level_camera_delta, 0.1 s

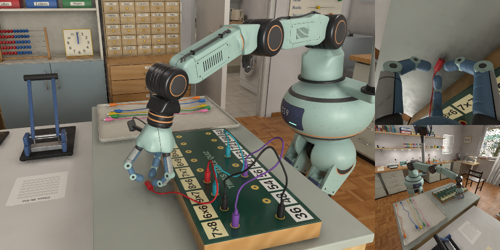R -96 414 675, -20 98 -8, 92 22 34, 27, tips 0 -22 133, 19 11 133, -18 11 133. Base. Camera 436, 0 37 93, 100 0 0

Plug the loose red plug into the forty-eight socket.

R501515499502500502500t500500500i500500500m500500500
